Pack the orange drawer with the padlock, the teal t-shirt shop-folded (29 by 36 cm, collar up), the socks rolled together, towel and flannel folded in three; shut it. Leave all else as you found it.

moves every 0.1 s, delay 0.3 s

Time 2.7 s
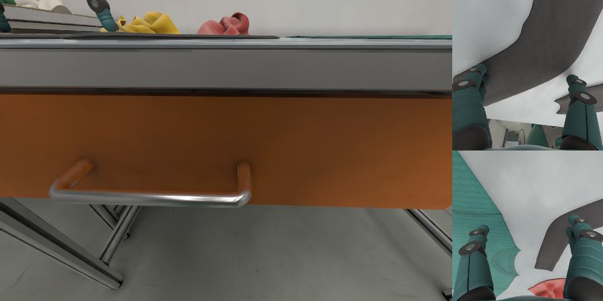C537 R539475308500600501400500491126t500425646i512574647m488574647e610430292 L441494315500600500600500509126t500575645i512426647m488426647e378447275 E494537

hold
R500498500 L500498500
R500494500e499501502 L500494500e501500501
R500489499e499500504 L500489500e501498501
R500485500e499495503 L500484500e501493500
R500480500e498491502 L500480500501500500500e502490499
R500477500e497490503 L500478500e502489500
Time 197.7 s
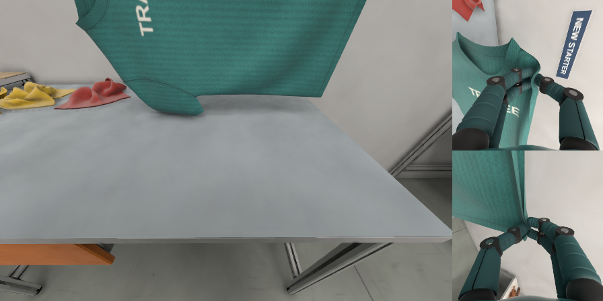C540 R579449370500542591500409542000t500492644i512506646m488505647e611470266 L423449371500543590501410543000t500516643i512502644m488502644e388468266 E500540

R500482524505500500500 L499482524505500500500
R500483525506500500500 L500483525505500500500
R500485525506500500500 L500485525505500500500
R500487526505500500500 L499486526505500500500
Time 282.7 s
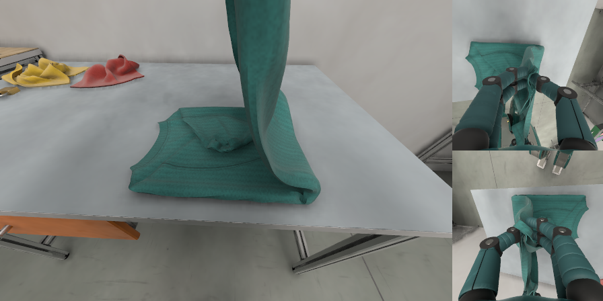C546 R502491282525597499403525505000t500491645i512504646m488505646e556428257 L504491338526597498597474495000t500512646i512494646m488494646e421453313 E526546

R488510500 L488510501500500499500
R488511500500500499500 L488510501
R488511501 L488511500500500499500
R488511501500500499500 L488511500500500499500
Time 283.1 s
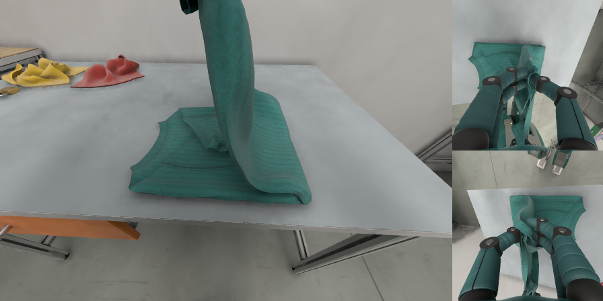C546 R496495282527596499404527505000t500491645i512504646m488505646e550431258 L499495338527596498596473495000t500512646i512494646m488494646e415456312 E526546

R489511500 L489511501500500499500
R489512500500500499500 L489512501500500499500
R489512500 L489513501500500499500
R489512500500500499500 L490512500
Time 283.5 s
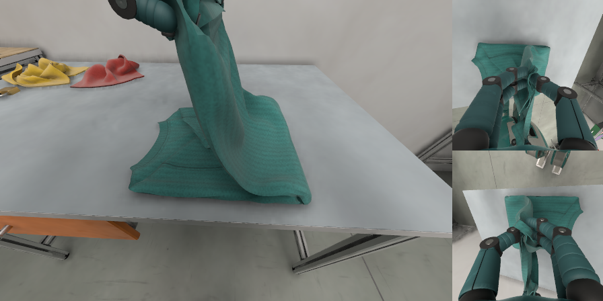C546 R490500282529596499404529505000t500491645i512504646m488505646e544434259 L493500339529596498596471495000t500512646i512494646m488494646e409458310 E526546

R490513500 L490512501500500499500
R490513500500500499500 L490513501500500498500
R491513500e487504500 L491513500
R492512501e489504499 L492511500
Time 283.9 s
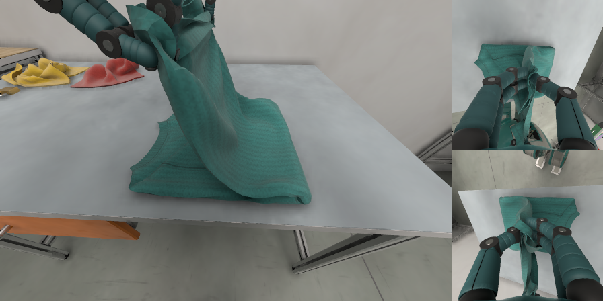C546 R486505282530595499405530505000t500491645i512504646m488505646e538437260 L489505339530595498595470495000t500512646i512494646m488494646e404460308 E526546

R494509501501500499500e491505500 L494509501
R496506500e494504500 L496506501
R498504500 L497505500
R499500500
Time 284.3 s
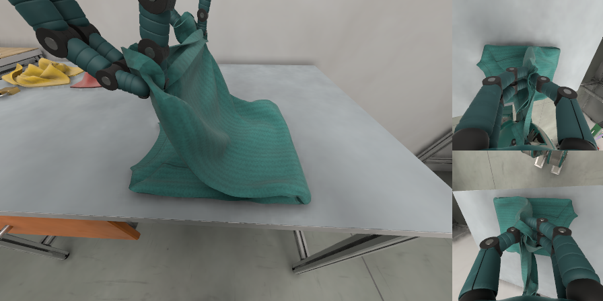C546 R483510283532595499405532505000t500491645i512504646m488505646e533440260 L486510339531595498595469495000t500512646i512494646m488494646e401461306 E526546

L500500500500500499500
hold
L500500500
hold
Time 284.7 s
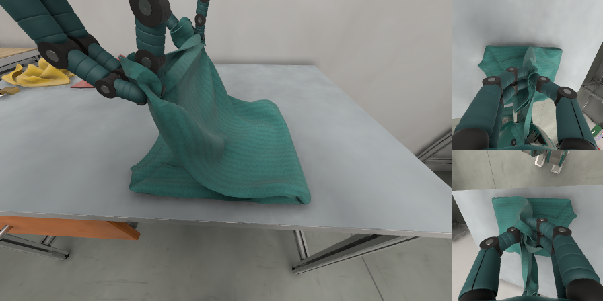C546 R482511283532595499405532505000t500491645i512504646m488505646e532440260 L485511339531595498595468495000t500512646i512494646m488494646e400462305 E526546

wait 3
R503497500 L503497500
R506494500500500501500 L506494500500500501500
R510490500 L510490500500500502500
R513487499499500502500 L513488499500500502500
R515486499 L515485499501500502500
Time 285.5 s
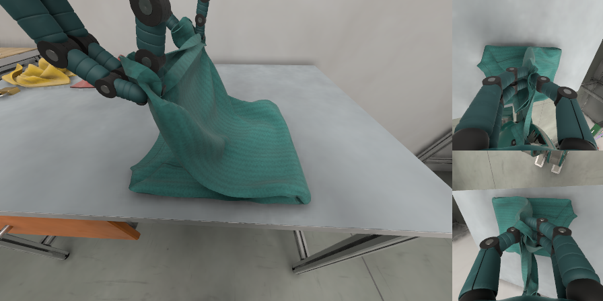C546 R483510283532595499405532505000t500491645i512504646m488505646e534440260 L486511339532595498595468495000t500512646i512494646m488494646e401461306 E526546

R517486499500501502500 L516485499
R517485499500501502500 L517485499500500502500
R517485499499500502500 L517486499500500502500
R517486500499500502500 L518486499500500502500
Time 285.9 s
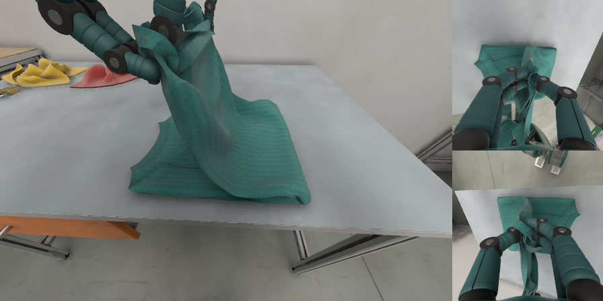C546 R489505282529596499404529505000t500491645i512504646m488505646e542436260 L491505339529596499596471495000t500512646i512494646m488494646e408460309 E526546

R518487500500500502500 L518486500500500502500
R518487499e520489495 L518486500500500502500
R518487499500500501500 L518487499501500502500
R518487499500500502500 L518488499501500502500
